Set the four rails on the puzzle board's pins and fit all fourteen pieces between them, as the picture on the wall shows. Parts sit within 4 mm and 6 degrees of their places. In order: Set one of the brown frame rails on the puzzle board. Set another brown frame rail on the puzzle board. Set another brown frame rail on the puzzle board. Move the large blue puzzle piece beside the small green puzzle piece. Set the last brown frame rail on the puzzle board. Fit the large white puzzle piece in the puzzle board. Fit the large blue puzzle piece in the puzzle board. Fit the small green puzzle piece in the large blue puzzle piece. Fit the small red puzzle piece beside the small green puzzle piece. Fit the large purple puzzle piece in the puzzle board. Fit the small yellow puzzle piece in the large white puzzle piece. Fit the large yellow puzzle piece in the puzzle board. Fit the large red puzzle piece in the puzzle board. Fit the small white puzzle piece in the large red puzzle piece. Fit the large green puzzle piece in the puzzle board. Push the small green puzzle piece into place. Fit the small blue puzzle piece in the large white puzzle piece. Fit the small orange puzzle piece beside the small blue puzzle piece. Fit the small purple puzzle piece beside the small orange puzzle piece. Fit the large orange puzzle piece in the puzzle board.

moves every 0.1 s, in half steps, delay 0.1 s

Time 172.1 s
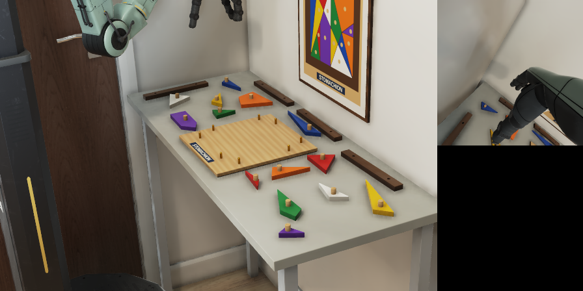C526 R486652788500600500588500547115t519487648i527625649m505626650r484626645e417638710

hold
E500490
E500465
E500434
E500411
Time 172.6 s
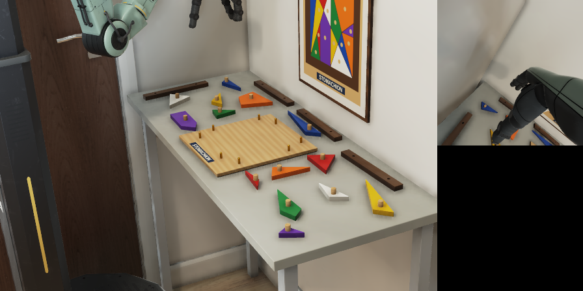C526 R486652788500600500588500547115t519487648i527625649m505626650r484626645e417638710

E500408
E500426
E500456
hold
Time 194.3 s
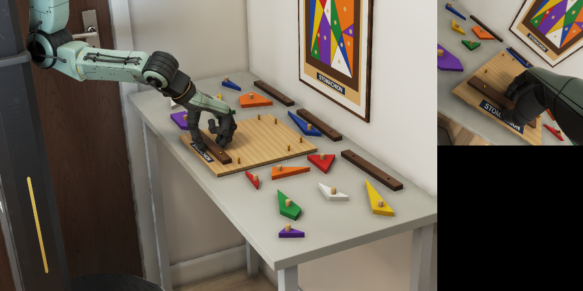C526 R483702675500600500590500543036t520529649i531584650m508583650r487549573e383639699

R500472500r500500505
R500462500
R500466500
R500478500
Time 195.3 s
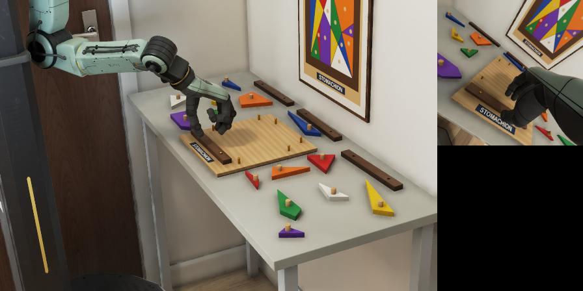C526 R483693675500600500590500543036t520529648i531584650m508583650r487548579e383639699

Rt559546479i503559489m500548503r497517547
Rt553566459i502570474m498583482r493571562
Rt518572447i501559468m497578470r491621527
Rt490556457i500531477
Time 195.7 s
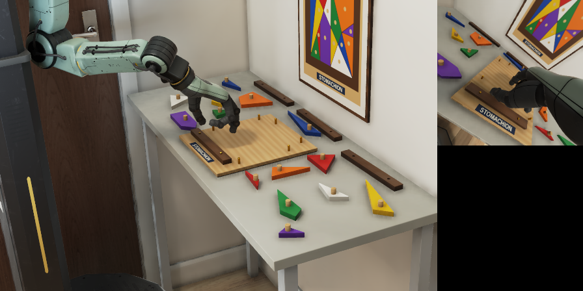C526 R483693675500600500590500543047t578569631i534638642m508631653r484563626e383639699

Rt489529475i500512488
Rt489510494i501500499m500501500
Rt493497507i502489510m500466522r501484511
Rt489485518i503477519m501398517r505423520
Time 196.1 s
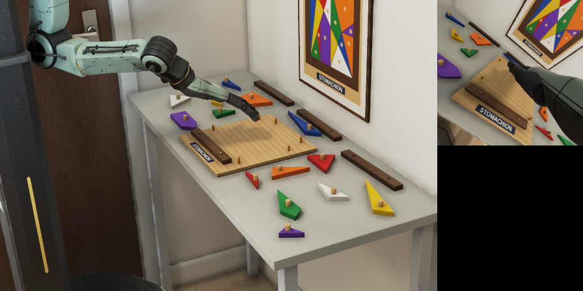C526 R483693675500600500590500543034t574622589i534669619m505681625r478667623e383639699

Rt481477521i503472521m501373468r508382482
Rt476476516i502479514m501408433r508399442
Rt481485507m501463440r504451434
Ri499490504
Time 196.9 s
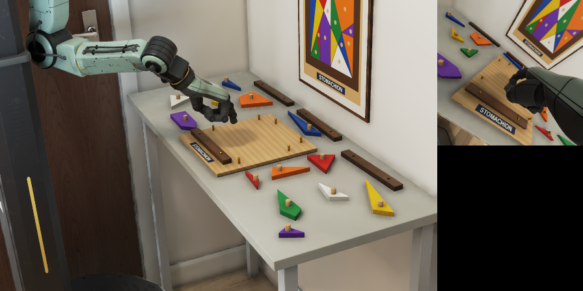C526 R483693675500600500590500543000t542594613i537632645m507548580r486544576e383639699

R556500520500500502500
R586500530498502504500
R610498538498502504500
R624498544498502504500
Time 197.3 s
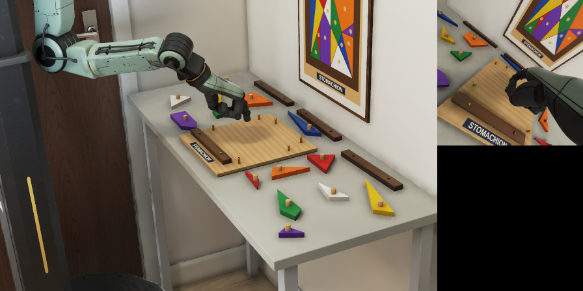C526 R495693680498600500590502543000t542593613i537632645m507548577r486545571e391641693

R628500546498504504500
R628504546498504504500
R624508544498502504500
R612510540498502504500
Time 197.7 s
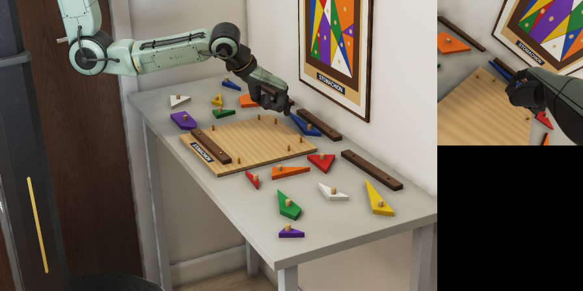C526 R522694690493600497591507541000t542593613i537632645m507548577r486545571e416641687

R586510530
R554508518
R526506508500502498500
R508502502
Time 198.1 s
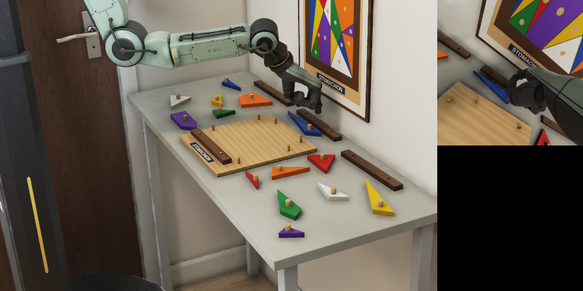C526 R541696697490599496591510540000t542593613i537632645m507548577r486545571e435636687

R500500500500500498500
hold
hold
hold
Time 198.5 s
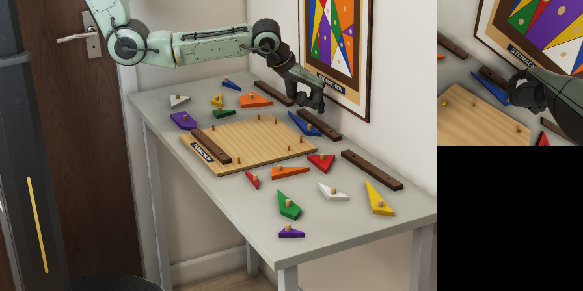C526 R542696697491599496591510539000t542593613i537632645m507548577r486545571e436636687

R514508504
R524516506
R518522504
R506526502
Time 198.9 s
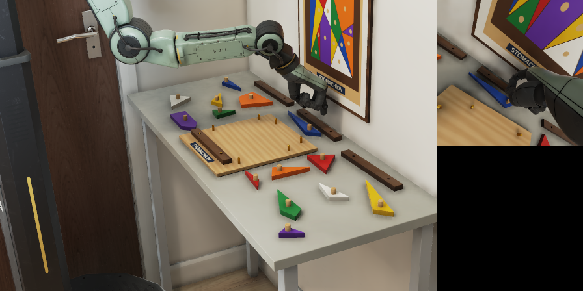C526 R545698698491599496591510539000t542593613i537632645m507548577r486545571e439635687

R498526502
R498524500
R500516500
R500508500
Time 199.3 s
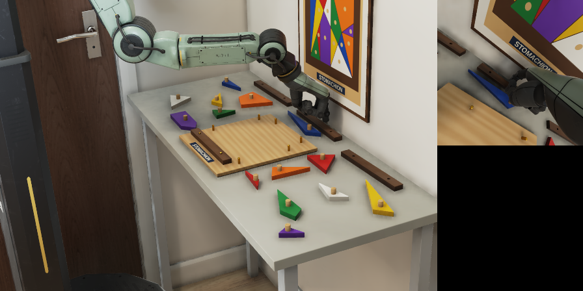C526 R545704698491600496591510539000t542593613i537632645m507548577r486545571e440634687

R496502498
R488500494
R478500492
R472500488
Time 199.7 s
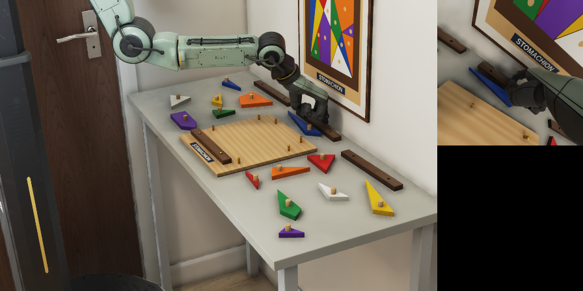C526 R544705698491600496591510539000t542593613i537632645m507548577r486545571e439635687

R466500486
R462500486
R464500486
R470500486
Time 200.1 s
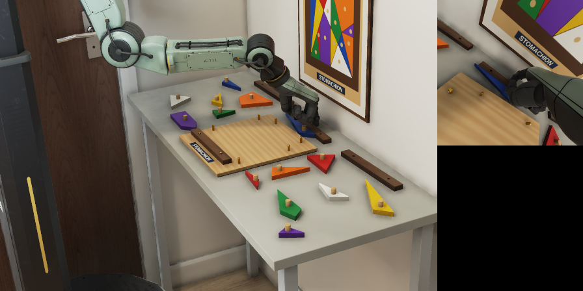C526 R537705695491600496591510539000t542593613i537632645m507548577r486545571e431637686

R476502490
R486500494i500496502
R496494498
R502482500i499492503
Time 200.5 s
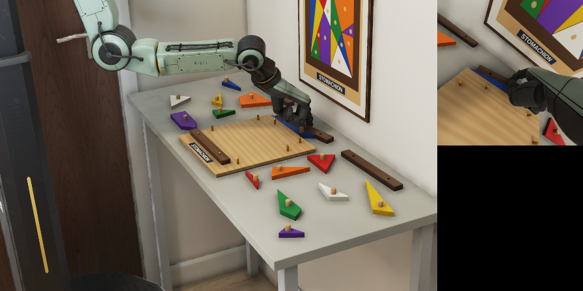C526 R533705693491600496592509539000t542593613i537637643m507548577r486545571e426639686

R504464502
R502452502i499493502
R500466500
Ri500501500
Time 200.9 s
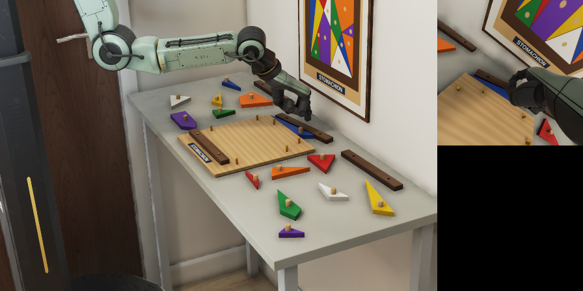C526 R533698693491600496592510539000t542593613i537630646m507548577r486545571e427638686

Ri500503499
R502500500
hold
hold
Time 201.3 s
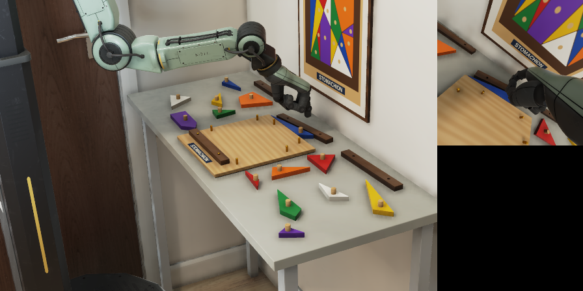C526 R533696693491600496591510539000t542593613i537631645m507548577r486545571e427638686

R500486500
R500476498
R506482488500502500500
R514494472500506500500
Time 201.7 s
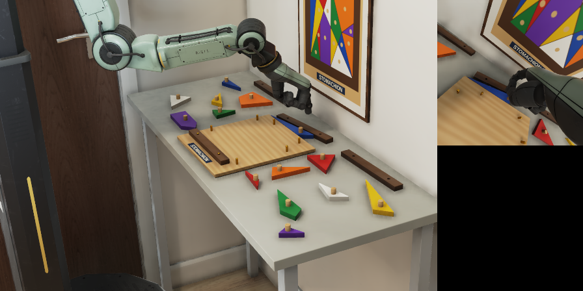C526 R533694693491600496591510539000t542593613i537631645m507548577r486545571e427638686

R526500446500512500500
R538500422500518500500
R548498404500522500500
R550500396500524500500
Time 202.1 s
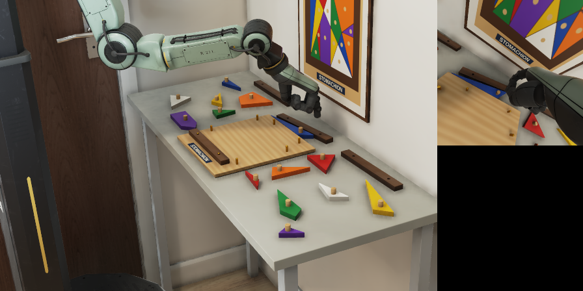C526 R537693684491600497594510533000t542593613i537631645m507548577r486545571e432637683

R550500394500524500500
R550500394498524500500
R552500396498524498500
R550504398498524498500
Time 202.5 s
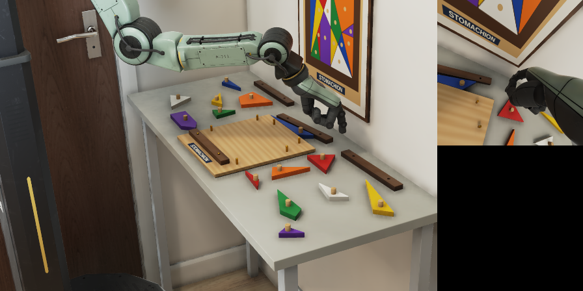C526 R550693658490599500599510513000t542593613i537631645m507548577r486545571e445631675

R548510402498522500500
R542512412498520500500
R530510438498514498500
R518510464498508498500
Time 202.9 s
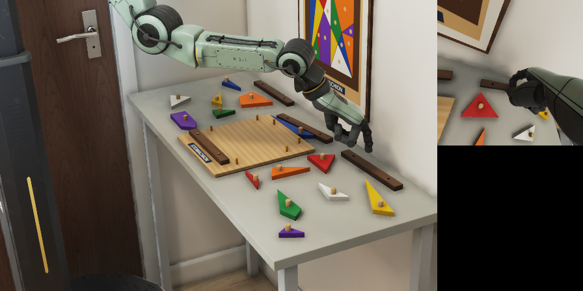C526 R561695637489599501599511496000t542593613i536631645m507548577r486545571e458621665

R508506484
hold
hold
hold
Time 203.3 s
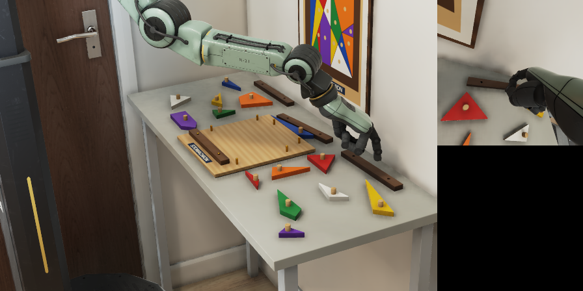C526 R563696632490599501599510493000t542593613i536631645m507548577r486545571e462618662

hold
R510508524
R518516544
R514522532
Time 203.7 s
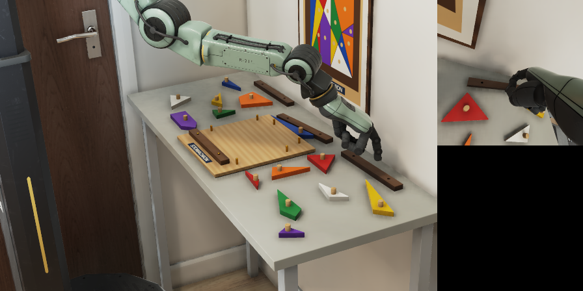C526 R563696632490599501599510493000t542593613i536631645m507548577r486545571e462618663

R504524512
R500526500
R500524498
R500516498
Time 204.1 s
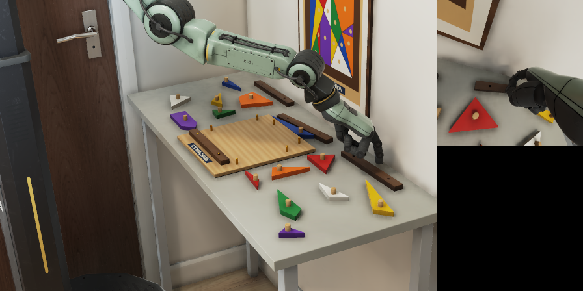C526 R566703638490599501599510493000t542593613i536631645m507548577r486545571e465616664

R498508500
R494502498
R486500494
R472500488
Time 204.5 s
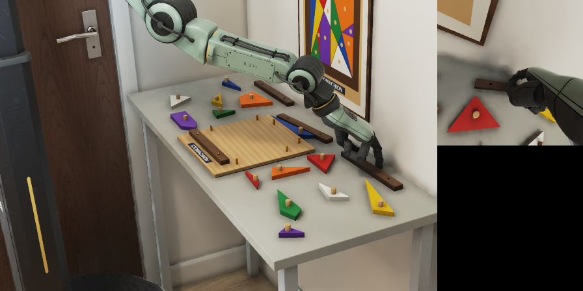C526 R565705638490599501599510493000t542593613i536631645m507548577r486545571e465616664

R464500484
R470500486
R482498492
R494492498
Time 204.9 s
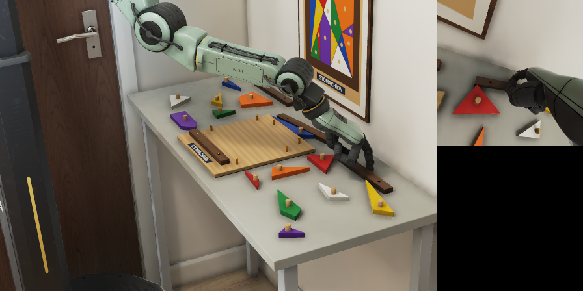C526 R560705635490600501599510493000t542593613i537632645m507548577r486545571e458621664

R502484500
R504464500
R500452502
R498466502
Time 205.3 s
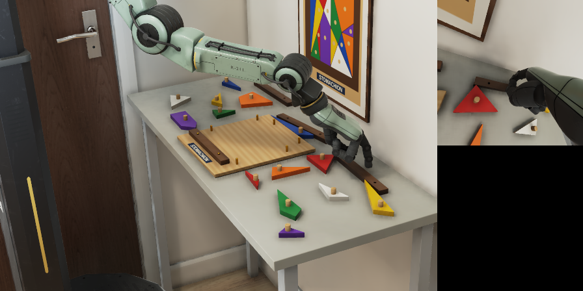C526 R559700634490600501599510493000t542593613i536632645m507548577r486545571e457622665

hold
hold
R502500498
hold
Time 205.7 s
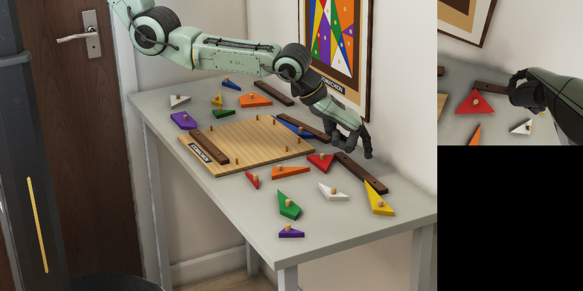C526 R558696634490599501599510493000t542593613i536632645m507548577r486545571e456623665

hold
R500486502
R500476504
R494482514
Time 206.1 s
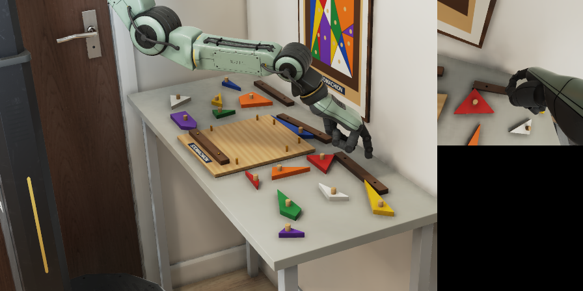C526 R558695634490599501599510493000t542593613i536632645m507548577r486545571e456623665

R488496532500496500500
R478500564500492500500
R470500594500490500500
R464502612500488500500
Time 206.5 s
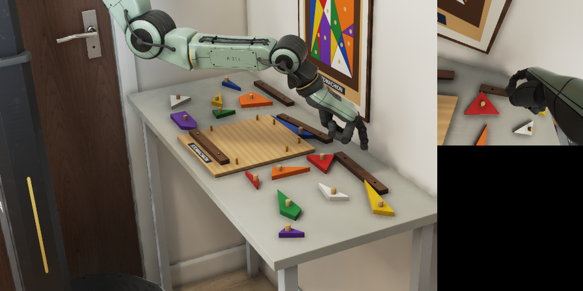C526 R556693642490600501599510496000t542593613i536632645m507548577r486545571e451627669

R460500622500486500500
R460500622500484500500
R460502622502484500500
R460502622502486502500
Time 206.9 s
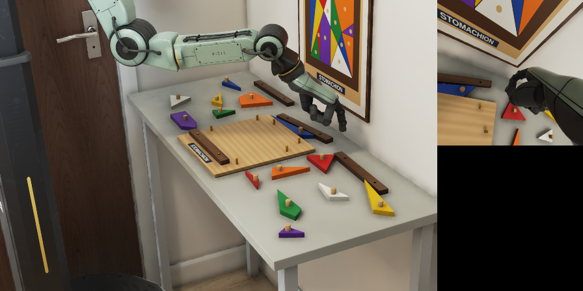C526 R547693668491600498599509506000t542593613i536632645m507548577r486545571e439634680

R460500624502486502500
R460500624502486500500
R460500624502486500500
R460500622502484502500
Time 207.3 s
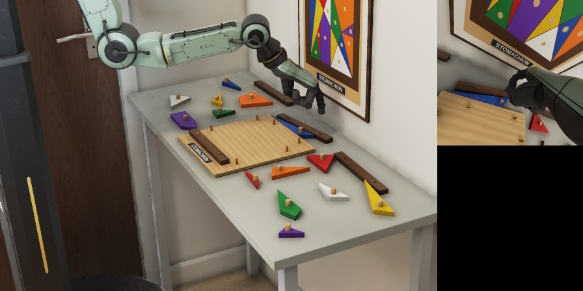C526 R538693695491600498598509517000t542593613i536632645m507548577r486545571e428638688

R460500622502484502500
R460502622502486500500
R460502624502486500500
R460502624502486502500
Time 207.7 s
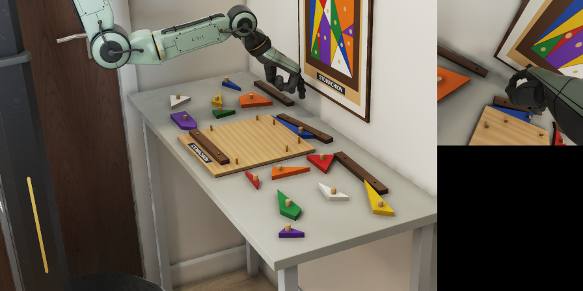C526 R529693722491600497596509528000t542593613i536632645m507548577r486545571e422639693

R460506620502486502500
R464510612502486500500
R468514602502488500500
R478512574502492502500
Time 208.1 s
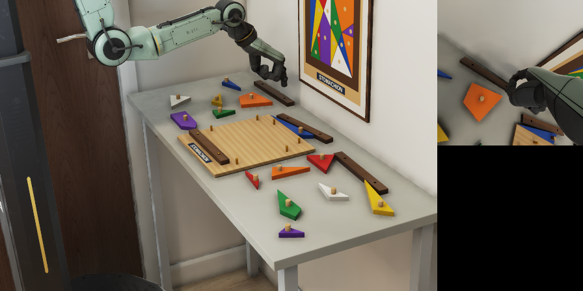C526 R520694745491600496593510537000t542593613i536632645m507548577r486545571e421639698

R486510542502494502500
R494504520
hold
hold
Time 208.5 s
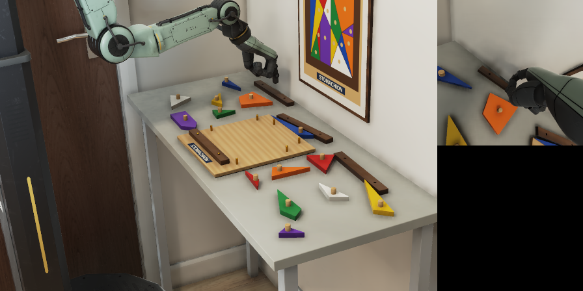C526 R516696760491599495590510542000t542593613i536632645m507548577r486545571e422639701

hold
R514508506
R524518512
R518524508
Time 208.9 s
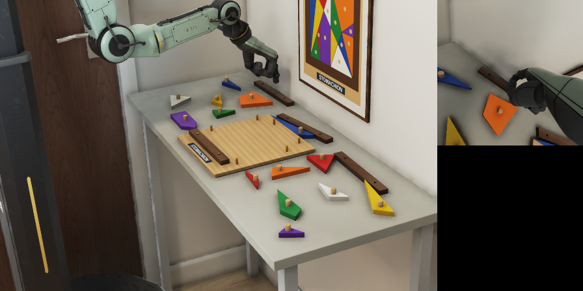C526 R516696760491599496590510542000t542593613i536632645m507548577r486545571e423638701

R506526502500502498500
R500524500
R498524500
R500518500
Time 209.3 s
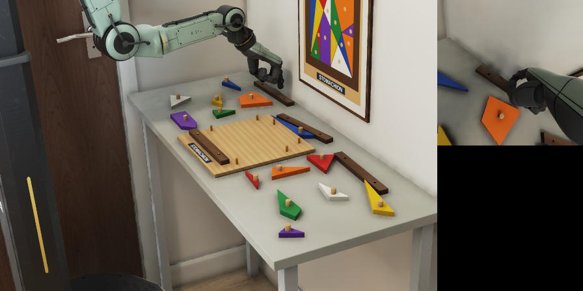C526 R519702762491600496590510541000t542593613i536632645m507548577r486545571e425638703

R500508500
R494502498
R486500494
R474500488
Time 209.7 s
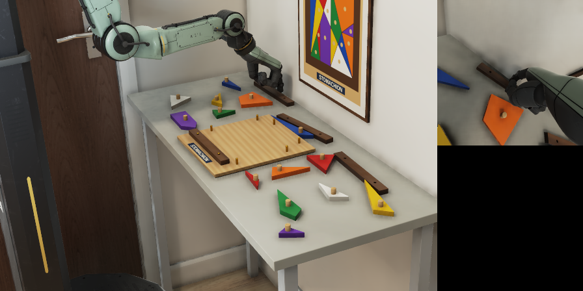C526 R519705761491600496590510542000t542593613i536632645m507548577r486545571e425638702

R462500482
R458500480
R460500482
R470502486
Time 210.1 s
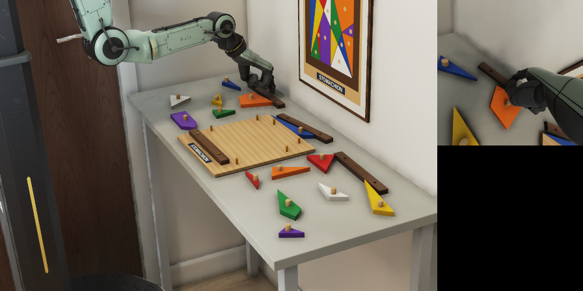C526 R511705758492600496591509542000t542593613i537632645m507548577r486545571e418640698

R482500492
R496492498i501500500
R504482502
R506464502
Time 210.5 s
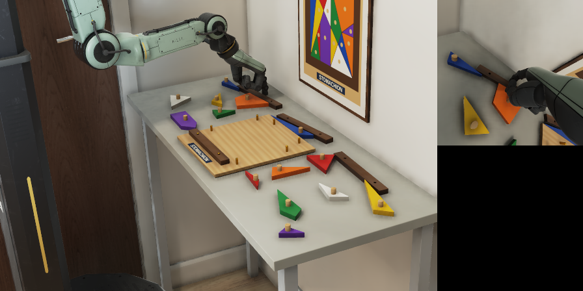C526 R507704756492600496590509542000t542593613i537632645m507548577r486545571e414641696

R504452500
R500466500
R500488500
hold
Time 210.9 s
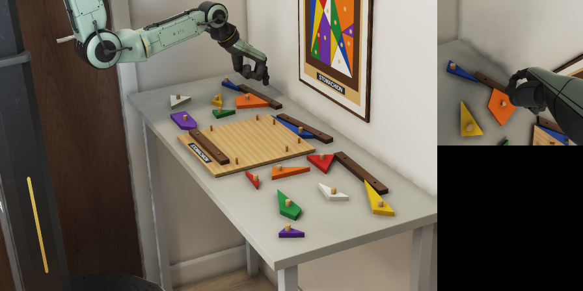C526 R508696756492600496591509541000t542593613i537632645m507548577r486545571e414640696

hold
hold
Rt499492509i499499501m500499505
Rt496467528i496497502m499501527r500501501
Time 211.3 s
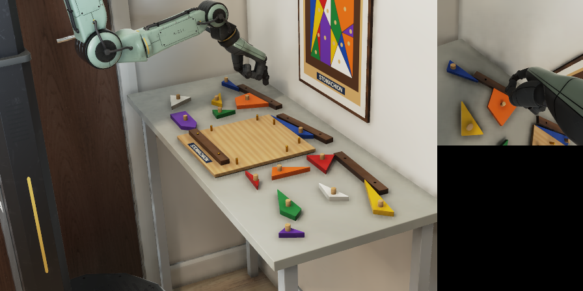C526 R508696756491600496590509542000t542593613i537632645m507548577r486545571e414640696

Rt490434537i495495504m500531562r500502504
Rt482409526i494491504m501569565r500501505
Ri496494503m502567544r500501506
Rt487455498i498497501m501545513r500502505
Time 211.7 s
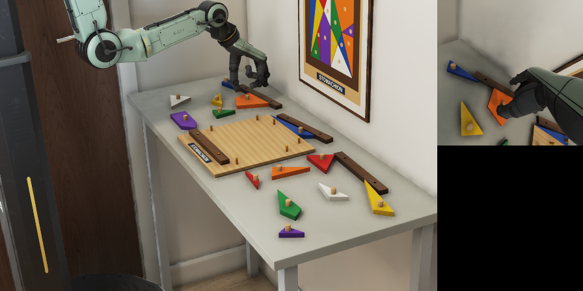C526 R508696756491600496590509542046t533535651i533628648m507572637r486546574e414640696

Rt494481496m500523500r500502504
Rt496490497
hold
hold
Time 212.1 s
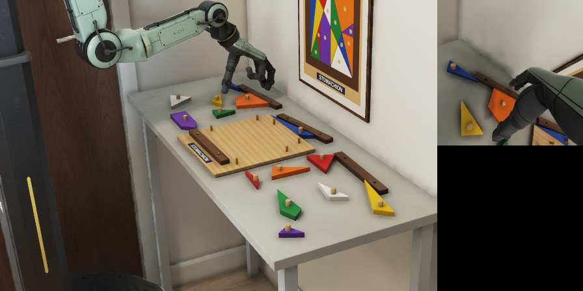C526 R508696756491600496590509542115t520488648i530623650m508625650r486548580e414640696

R500494500t500506501i500499500m500498500
R500486500t500510501i500496500m500494500
R500484500t500512501i500493500m500491500
R500484502t500512500i501493498m500489500
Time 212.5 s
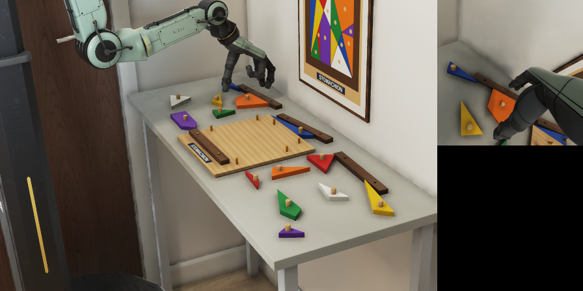C526 R508695756491600496590509542109t519492648i530619651m508623650r486548580e414640696

R500490506500498500500t500511500i501495498m500489500
R502498510t500511500i500495499m500489500
R502500510502498500500t500511500i500494500m501489500
R502500512502498498500t500512500i500490500m501489500
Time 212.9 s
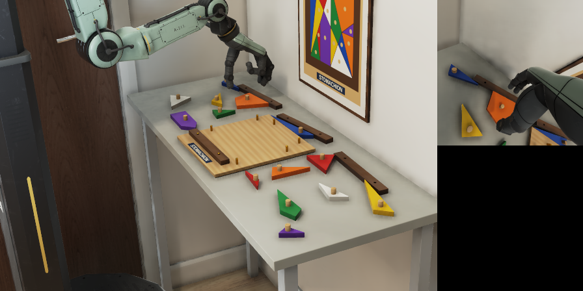C526 R508692758492600496590509542082t519508648i531610650m508608649r486548580e415640697

R502502520502496498500t500512500i500489500m500489500
R504504528502496496500t500510500i500489500m500489500
R506504534502496496500t500509500i500489500m500489500
R506504534502494496500t500501500i500489500m500490500
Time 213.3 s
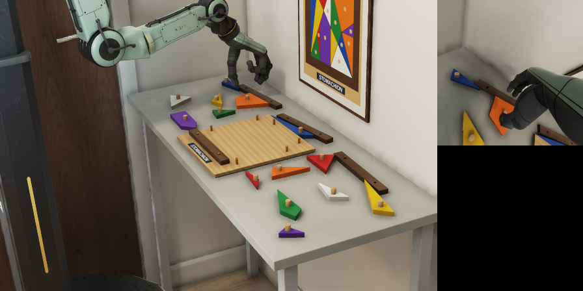C526 R509693763494600497589506545055t519521648i531597650m508594650r486548580e416640698

R506506534502494496500t500501500i500495500m500495500
R504508534502494496500t500501500i500495500m500497500
R504510532504494494500i500497500
R506510530504496494500t501500500i500499500
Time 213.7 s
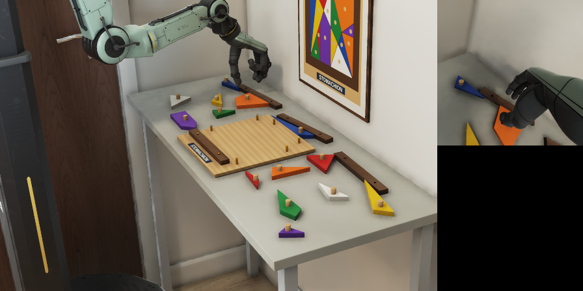C526 R510695770497600499587503549045t519524649i531588650m508587650r486548580e419639701

R504508524t500506499i500497499m500496499r500500498
R502506516500498498500t500502500i500499500m500500501r501500500
R502506510502498498500t500504500i500497500m500499500r500500499
R500506508502498498500t500499501i500500501m500502501r500500501
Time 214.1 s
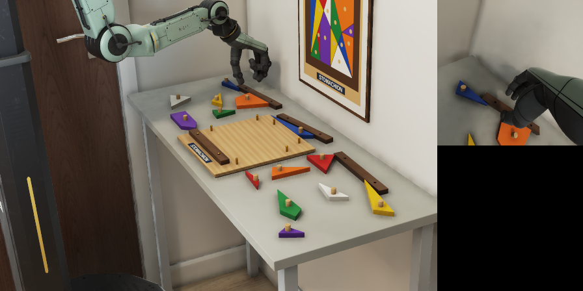C526 R511696775500600499586501551039t520527648i531586650m508585650r487548579e420639703

R500502506m500501500
Ri500501500
hold
hold
R500510498t500505500i500495500m500496500
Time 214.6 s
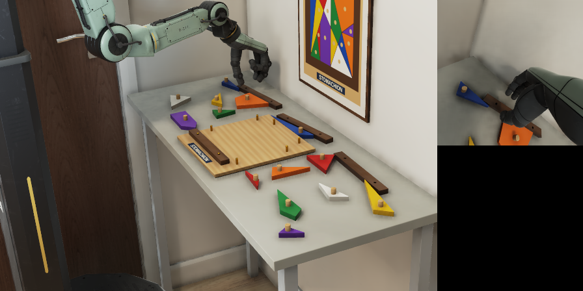C526 R511697776500600500586500552041t520526649i531586650m508586650r487548580e420639703

R500522498500498502500t500506500m500495500
R498534498t500506500i500495500m500495500
R500536500t500505500i500495500m500495500
R500528500t500505500i500495500m500495500
